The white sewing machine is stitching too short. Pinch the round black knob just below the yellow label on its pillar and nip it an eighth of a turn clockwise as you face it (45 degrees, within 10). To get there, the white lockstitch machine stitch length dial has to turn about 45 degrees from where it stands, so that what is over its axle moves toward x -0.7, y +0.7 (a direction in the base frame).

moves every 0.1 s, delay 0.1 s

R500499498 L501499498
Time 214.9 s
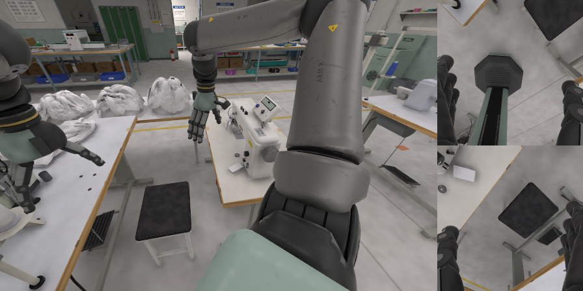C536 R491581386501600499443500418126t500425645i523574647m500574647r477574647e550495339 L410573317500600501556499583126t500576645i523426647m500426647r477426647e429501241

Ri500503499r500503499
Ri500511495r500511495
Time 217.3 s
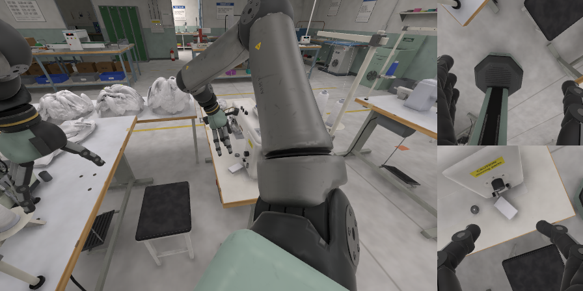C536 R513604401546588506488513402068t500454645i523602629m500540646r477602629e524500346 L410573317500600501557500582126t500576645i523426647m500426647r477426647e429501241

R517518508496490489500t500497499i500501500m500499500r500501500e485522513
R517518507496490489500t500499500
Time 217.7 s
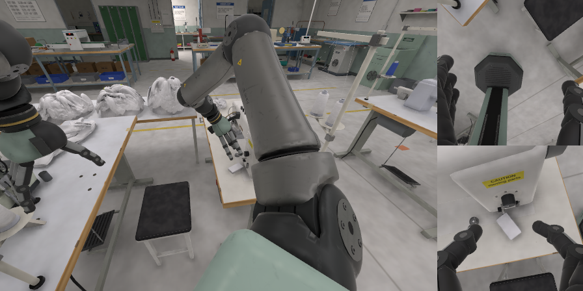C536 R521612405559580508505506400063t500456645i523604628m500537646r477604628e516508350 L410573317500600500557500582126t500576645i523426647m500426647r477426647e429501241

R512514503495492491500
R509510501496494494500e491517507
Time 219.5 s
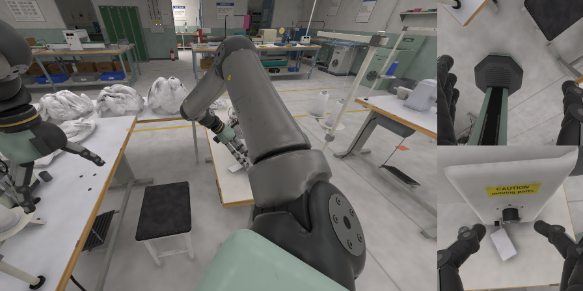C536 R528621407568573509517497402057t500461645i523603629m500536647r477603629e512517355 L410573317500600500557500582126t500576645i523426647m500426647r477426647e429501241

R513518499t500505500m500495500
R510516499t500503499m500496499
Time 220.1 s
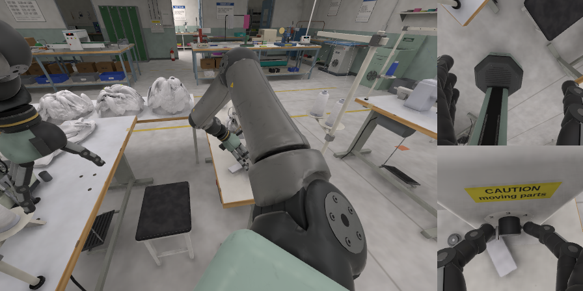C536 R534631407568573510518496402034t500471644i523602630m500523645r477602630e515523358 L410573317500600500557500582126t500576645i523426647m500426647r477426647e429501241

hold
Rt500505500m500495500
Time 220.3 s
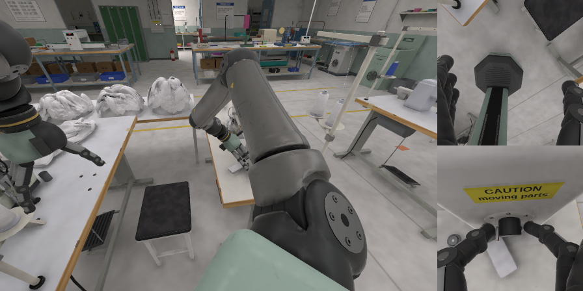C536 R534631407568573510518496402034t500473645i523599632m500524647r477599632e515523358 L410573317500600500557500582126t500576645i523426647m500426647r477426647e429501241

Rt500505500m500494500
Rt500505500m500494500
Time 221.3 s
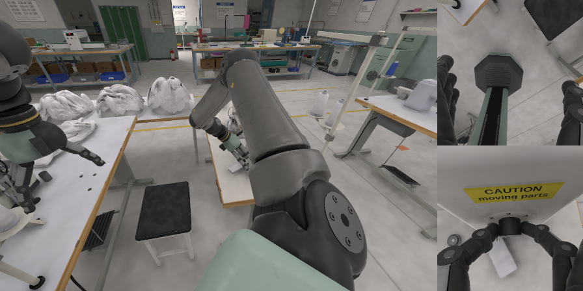C536 R534631407567573510518497402022t500479645i523595636m500519647r477595636e515523358 L410573317500600500557500582126t500576645i523426647m500426647r477426647e429501241

R500498498
Ri500498501r500498501
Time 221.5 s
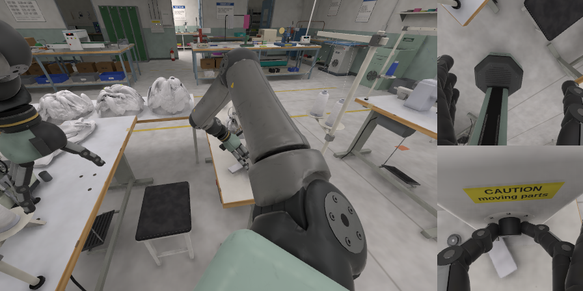C536 R534631407567573510518497402022t500479645i523589640m500519647r477589640e515523358 L410573317500600500557500582126t500576645i523426647m500426647r477426647e429501241

hold
Ri500497502r500497502
Ri500496502r500496502
hold
R500498498502500500500
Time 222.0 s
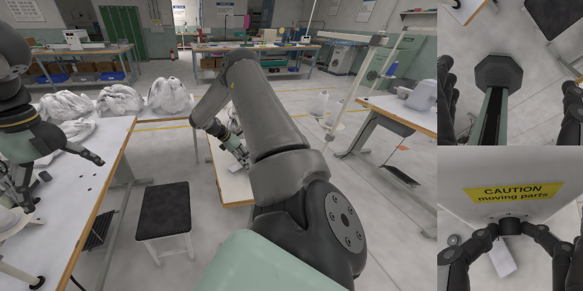C536 R534631407567573510518497402022t500479645i523587641m500519647r477587641e515523358 L410573317500600500557500582126t500576645i523426647m500426647r477426647e429501241

R500498497506500501500i500496502r500496502
R500498497510500502500
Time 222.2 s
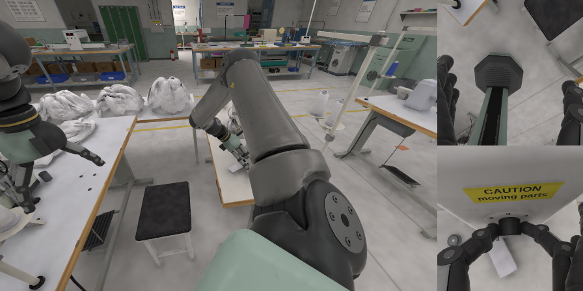C536 R534631407567573510518498402022t500479645i523585642m500519647r477585642e515522358 L410573317500600500557500582126t500576645i523426647m500426647r477426647e429501241

R500498497514500502500t500515494i500496502r500496502
R500498496517500503500
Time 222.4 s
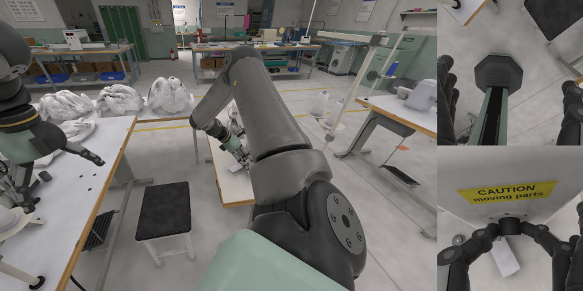C536 R534631407566573515518505402022t500479645i523583643m500518647r477583643e517521357 L410573317500600500557500582126t500576645i523426647m500426647r477426647e429501241

R500498496518500503500
R500499496519500503500i500498501r500498501
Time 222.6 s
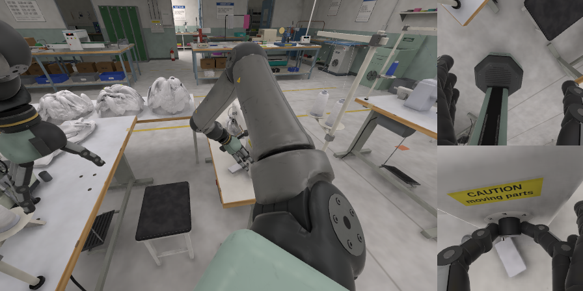C536 R534631407565572524518517403022t500479645i523581644m500518647r477581644e519519357 L410573317500600500557500582126t500576645i523426647m500426647r477426647e429501241

R500498496518500504500
R500498496518500504500
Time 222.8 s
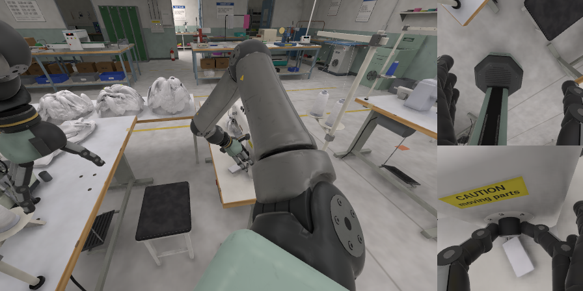C536 R534631407563569535517531407022t500479645i523580644m500518647r477580644e520519357 L410573317500600500557500583126t500576645i523426647m500426647r477426647e429501241

R500499496518500503500
R499499496518500503500
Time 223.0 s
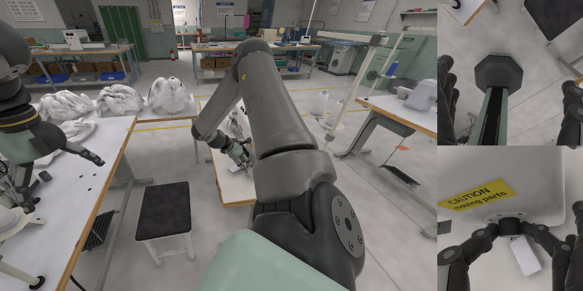C536 R534631407561566543516544411022t500479645i523579645m500518647r477579645e521518357 L410573317500600500557500582126t500576645i523426647m500426647r477426647e429501241

R499499496517500503500
R499499497514500503500
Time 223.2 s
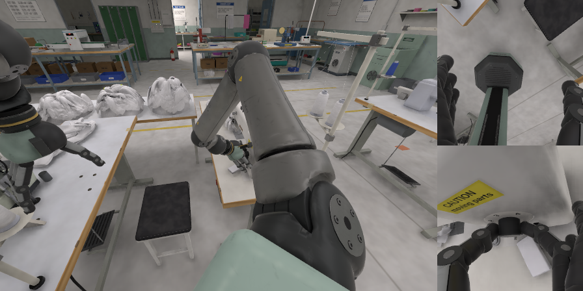C536 R534631406560561552515555418022t500479645i523579645m500518647r477579645e519520357 L410573317500600500557500582126t500576645i523426647m500426647r477426647e429501241

R500498497510500502500
R499498498506500501500
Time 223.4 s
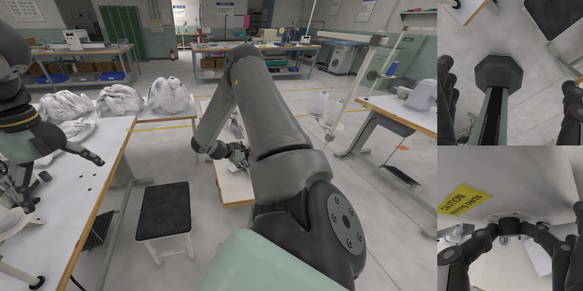C536 R534631406559556558513564424022t500479645i523581644m500518647r477579645e516521357 L410573317500600500557500582126t500576645i523426647m500426647r477426647e429501241

R499498498
hold
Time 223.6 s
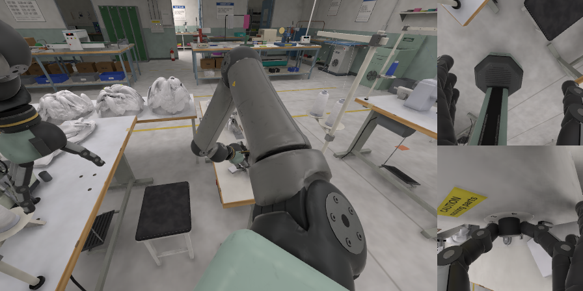C536 R535631406558554560513567427022t500479645i523583643m500518647r477579645e515522358 L410573317500600500557500582126t500576645i523426647m500426647r477426647e429501241

hold
Rt500508498i500498501m500488496
R499497498t500501500i500500501m500499500
Rt500499500i500499500m500501500
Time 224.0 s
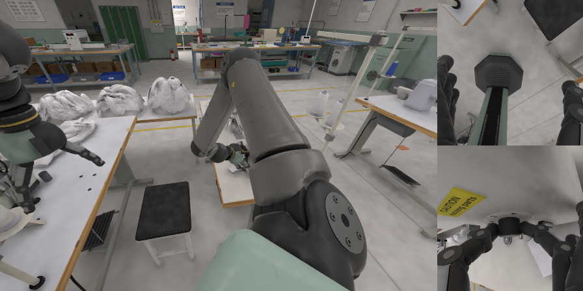C536 R534631406558554561513568427022t500478645i523583643m500518647r477579645e515522358 L410573317500600500557500583126t500576645i523426647m500426647r477426647e429501241

R499498498i500499500
R499498498t500499499i500501499m500500499
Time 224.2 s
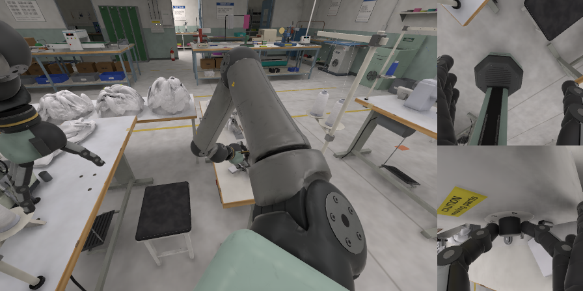C536 R534631406558554561513568428025t500478645i523584643m500521647r477579645e515522358 L410573317500600500557500583126t500576645i523426647m500426647r477426647e429501241

R499498498t500499499i500499500
R496495497t500495500i500501500m500504500r500502499
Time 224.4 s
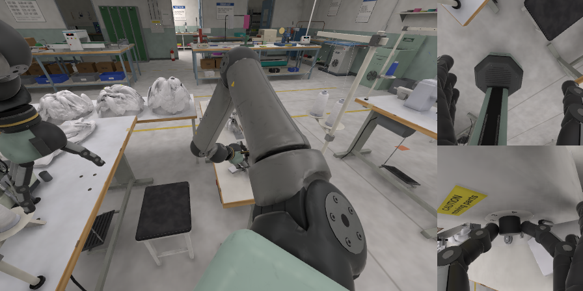C536 R534631406558554561513568428026t500477645i523583643m500521647r477579645e515522358 L410573317500600501557500583126t500576645i523426647m500426647r477426647e429501241

R492492495t500492500i500509494m500509499r500512493
R483485491500500501500t500489500i500513491m500514499r500514492
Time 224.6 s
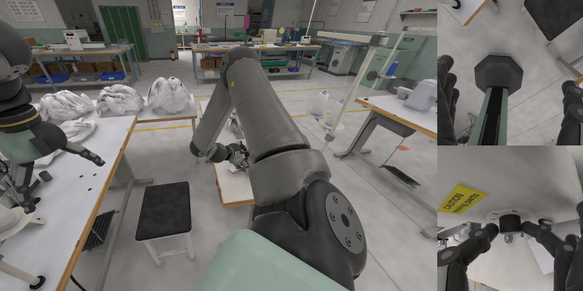C536 R533630406558554561513568428028t500476645i523583643m500522647r477579645e514522357 L410573317500600500557500582126t500576645i523426647m500426647r477426647e429501241

R476480487500500502500t500488500i500512491m500513499r500514492
R471475485500500504500t500490500i500510492m500509500r500512491
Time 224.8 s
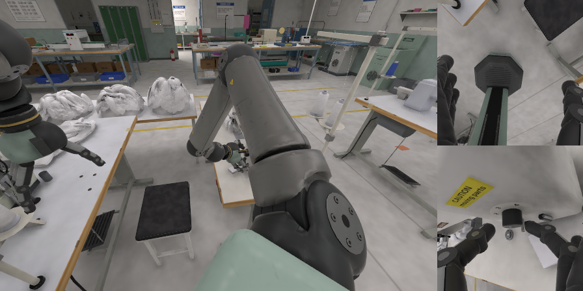C536 R530628404558554561512568428040t500471645i523590638m500529646r477588640e513520356 L410573317500600500557500582126t500576645i523426647m500426647r477426647e429501241

R470475484499500506500t500494500i500508494m500504500r500508493
R476479487499500505500r500507494
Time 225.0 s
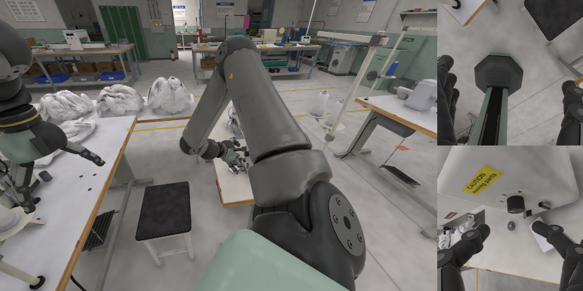C536 R524623401556556561511568428054t500464645i523597633m500536646r477596635e512515354 L410573317500600500557500582126t500576645i523426647m500426647r477426647e430501241

R484485491499500504500 L501499498
R492492495500500503500
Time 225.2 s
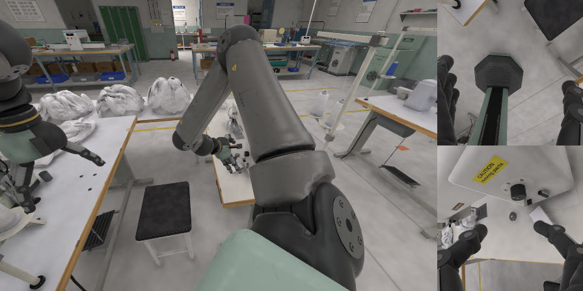C536 R518618399554559561508568427057t500462645i523602630m500537646r477597634e513511352 L410573317500600500557500582126t500576645i523426647m500426647r477426647e430501241

R498497498
hold
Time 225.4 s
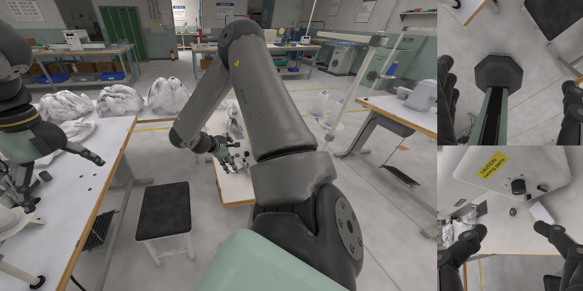C536 R516617398552560560506568427058t500462645i523602629m500537646r477602630e514509351 L410573317500600500557500582126t500576645i523426647m500426647r477426647e430501241

hold
hold
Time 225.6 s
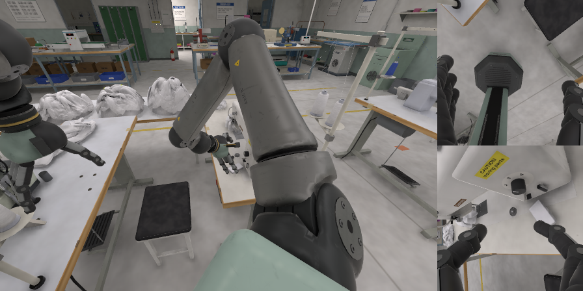C536 R516617398552560560506568427058t500462645i523602629m500537646r477603629e514509351 L410573317500600500557500582126t500576645i523426647m500426647r477426647e430501241

hold
hold
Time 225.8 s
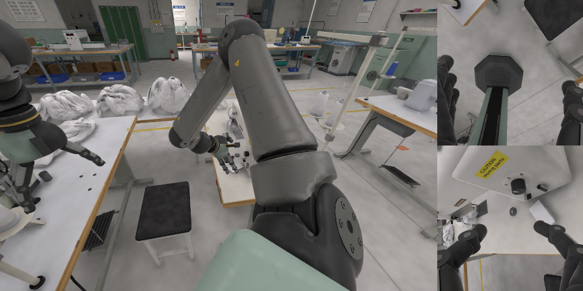C536 R516617398552560560506568427058t500462645i523602629m500537646r477603629e514509351 L410573317500600500557500582126t500576645i523426647m500426647r477426647e430501241

hold
hold
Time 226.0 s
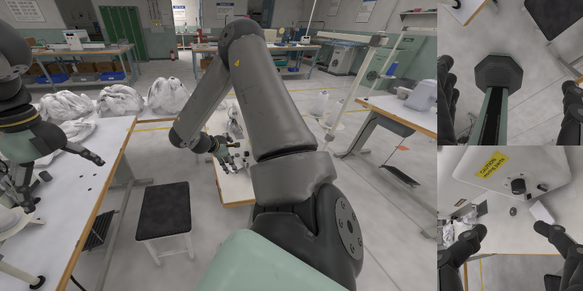C536 R516617398552560560506568427058t500462645i523602629m500537646r477603629e514509351 L410573317500600500557500582126t500576645i523426647m500426647r477426647e430501241

hold
hold
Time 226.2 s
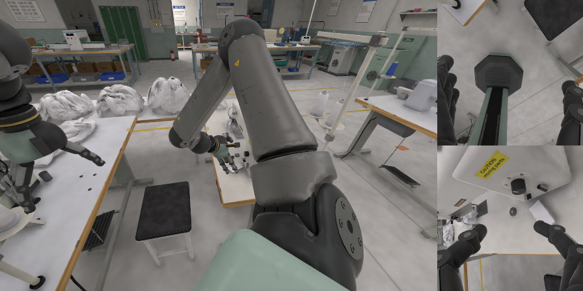C536 R516617398552560560506568427058t500462645i523602629m500537646r477603629e514509351 L410573317500600500557500582126t500576645i523426647m500426647r477426647e429501241

done
